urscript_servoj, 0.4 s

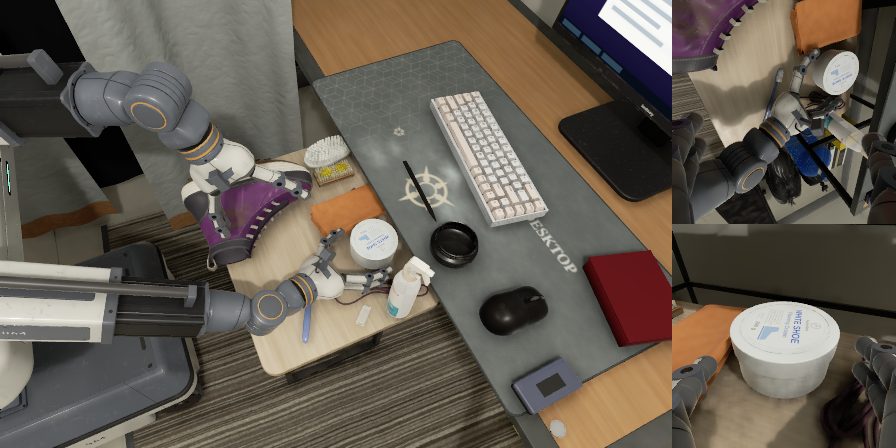R joints 17 66 105 93 -33 -20, 720 -240 591, 90 30 -31, 33 -94 7, 115, tips 0 -66 146, 12 67 147, -12 67 147. L joints -35 102 113 1 -78 -159, 551 -187 776, 34 -25 -91, 90 -18 39, 126, tips 0 75 145, 12 -74 147, -12 -74 147. Torso joints 367. Camera 489 -601 1394, 23 47 -85, 91 -41 2
servoj([0.3006, 1.1455, 0.105, 1.6185, -0.5817, -0.3514]) # right
rq_move(22) # right
set_thumb([0.000, -0.066, 0.146]) # right
set_index([0.012, 0.067, 0.147]) # right
set_middle([-0.012, 0.067, 0.147]) # right
servoj([-0.6049, 1.7864, 0.113, 0.0137, -1.3588, -2.7712]) # left
rq_move(0) # left
set_thumb([0.000, 0.075, 0.145]) # left
set_index([0.012, -0.074, 0.147]) # left
set_middle([-0.012, -0.074, 0.147]) # left
set_torso([0.367])

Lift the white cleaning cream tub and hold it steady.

servoj([0.2743, 1.1475, 0.124, 1.6282, -0.5568, -0.3502]) # right
rq_move(93) # right
set_thumb([0.000, -0.052, 0.147]) # right
set_index([0.012, 0.054, 0.148]) # right
set_middle([-0.012, 0.054, 0.148]) # right
